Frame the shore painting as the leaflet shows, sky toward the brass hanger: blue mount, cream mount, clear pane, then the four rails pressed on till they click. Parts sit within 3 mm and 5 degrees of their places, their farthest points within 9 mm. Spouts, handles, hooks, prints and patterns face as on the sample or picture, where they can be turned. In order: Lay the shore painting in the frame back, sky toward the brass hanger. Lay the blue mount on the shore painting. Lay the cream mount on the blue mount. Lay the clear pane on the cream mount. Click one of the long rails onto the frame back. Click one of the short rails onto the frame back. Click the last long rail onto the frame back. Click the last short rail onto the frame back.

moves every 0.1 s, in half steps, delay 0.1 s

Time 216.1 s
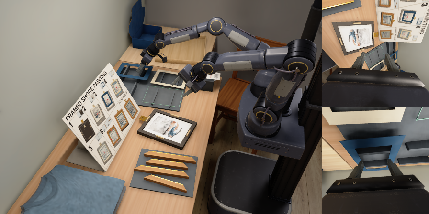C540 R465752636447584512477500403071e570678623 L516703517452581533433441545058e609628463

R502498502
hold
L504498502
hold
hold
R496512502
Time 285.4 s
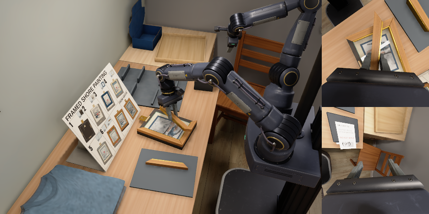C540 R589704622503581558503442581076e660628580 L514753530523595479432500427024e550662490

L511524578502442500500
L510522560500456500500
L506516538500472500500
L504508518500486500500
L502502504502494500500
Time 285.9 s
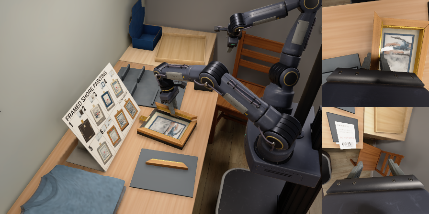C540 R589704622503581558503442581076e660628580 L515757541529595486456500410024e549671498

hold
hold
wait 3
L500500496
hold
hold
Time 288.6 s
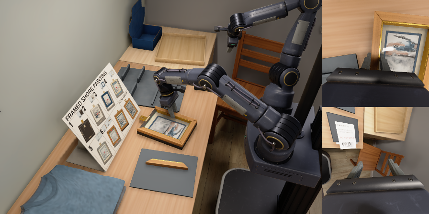C540 R589704622503581558503442581076e660628580 L515763540528595486456500410024e548674498

L504524496
hold
hold
L504512496
L502502498
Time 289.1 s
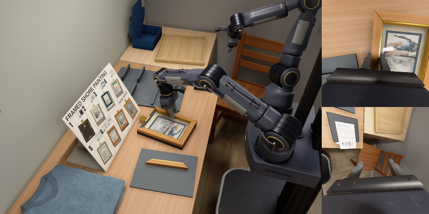C540 R589704622503581558503442581076e660628580 L515764540528595486456500410024e548674498

L502498498
hold
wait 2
L502496498
L502494498
hold
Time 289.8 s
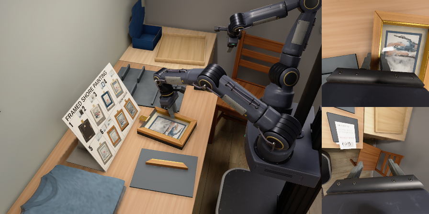C540 R589704622503581558503442581076e660628580 L515764540528595486456500410024e548674498

hold
L502494498500500500510
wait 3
L500496498
hold
L500492496
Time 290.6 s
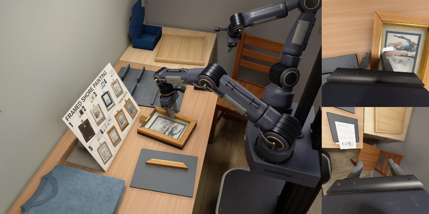C540 R589704622503581558503442581076e660628580 L515763541528595486456500410034e548673498

L502474496
L502460486502498504500
L500456470502496508500
L496458448506494512500
L495466424508492516500
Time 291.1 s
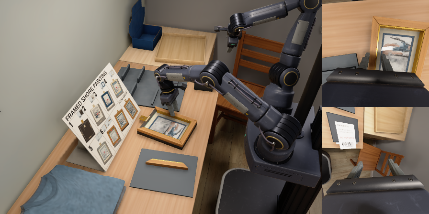C540 R589704622503581558503442581076e660628580 L515755536525596488458500409034e551662491

L493476402510490520500
L491486388510488524500
L491494386510486526500e529436410
L489498382508486526500
L489502380508488526500
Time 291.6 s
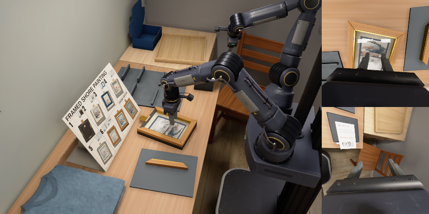C540 R589704622503581558503442581076e660628580 L512751510505600498468500405034e558644469

L489508378508488526500
L489512380508486526500
L489518382506486526500
L489522392506488524500
L491524400504490522500
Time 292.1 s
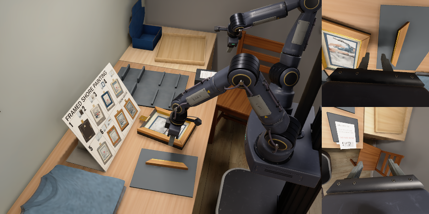C540 R589704622503581558503442581076e660628580 L509755479481598504479500402034e566637452

L493520424502492518500
L496514446502494512500
L498508472502498506500
L500502488500500504500
hold
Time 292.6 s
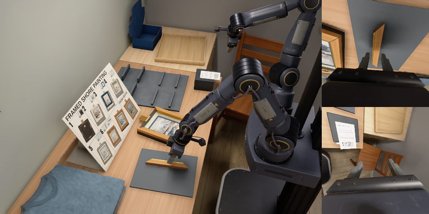C540 R589704622503581558503442581076e660628580 L508759464470595506484501401034e566637448

hold
hold
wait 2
L500500502
hold
hold
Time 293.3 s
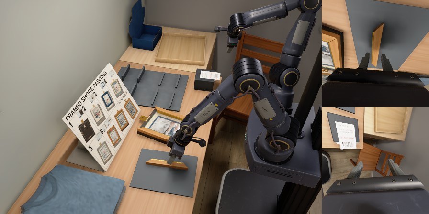C540 R589704622503581558503442581076e660628580 L507759464469595505484500401034e566637448

hold
L498512500
L494528502
L490536502
L490534500
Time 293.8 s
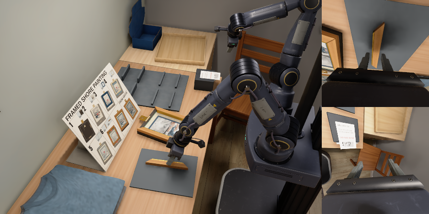C540 R589704622503581558503442581076e660628580 L506763465469595505484500401034e561640450

L492524500500500500500
L496514500
hold
hold
hold
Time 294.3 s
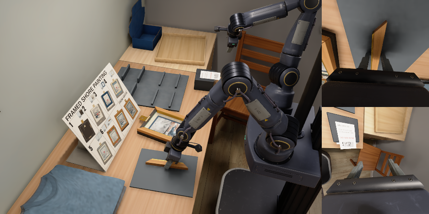C540 R589704622503581558503442581076e660628580 L505768465470595505484500401034e558643451

L502498500500500500466
hold
hold
hold
hold
hold
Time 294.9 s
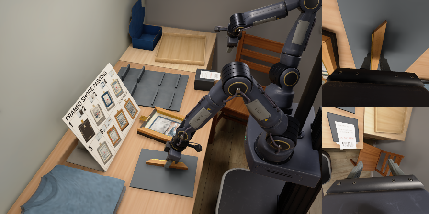C540 R589704622503581558503442581076e660628580 L505768465470595505484500401024e558642451

L500490502
L500474504500502500500
L494456516500510500500
L486446534500524500500
L478444558500540500500
L471448580500554500500
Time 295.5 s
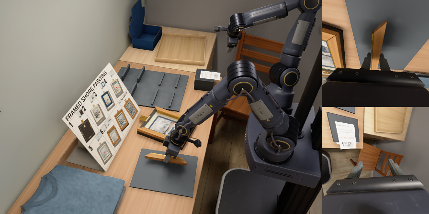C540 R589704622503581558503442581076e660628580 L503759470471595508473500404024e563639447

L467456594500564500500
L465466598500568500500
L467474600500570502500
L471482596502570502500
L473488596502570500500
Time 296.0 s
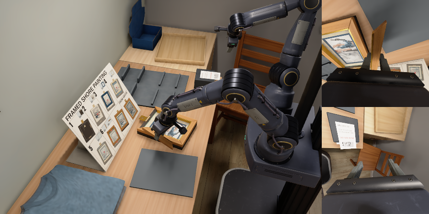C540 R589704622503581558503442581076e660628580 L494749495480595523423500436024e554647444

L473494590500568500500
L475498588500570502500
L475504586500572502500
L475512584500570502500
L475520580500568502500
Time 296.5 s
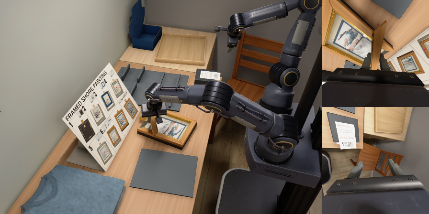C540 R589704622503581558503441581076e660628580 L486750520500595530400501500024e540665453

L477524572500564500500
L482528558500554500500
L486526542502540502500
L492518524502526502500
L496510510500512502500
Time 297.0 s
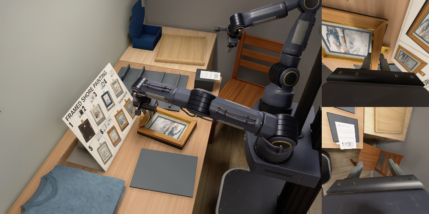C540 R589704622503581558503442581076e660628580 L482756533513595528409501541024e534684470

hold
hold
hold
hold
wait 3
L502504500
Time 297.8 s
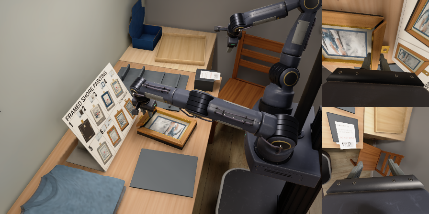C540 R589704622503581558503442581076e660628580 L481757534514595527410500544024e534684471

L504512498
L504518498500502500500
L504520498
L504516498
L504514498
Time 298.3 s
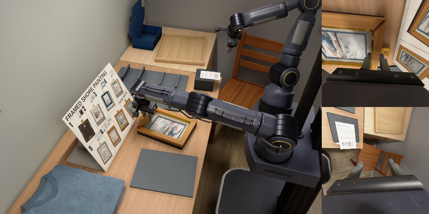C540 R589704622503581558503442581076e660628580 L482762534514595527410500545024e533686471

L502510498
hold
L500500498
hold
hold
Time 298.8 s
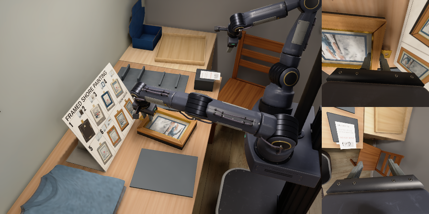C540 R589704622503581558503442581076e660628580 L482763534514595527410501545024e533687471

L502508500
L502516502
L504520502500500500500
L502524504
hold
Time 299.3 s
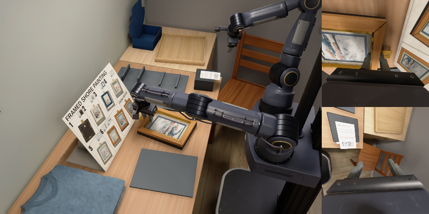C540 R589704622503581558503441581076e660628580 L482764534515595527410501544024e533688471

L502522502
L502512500
L502502500
L502500500
hold
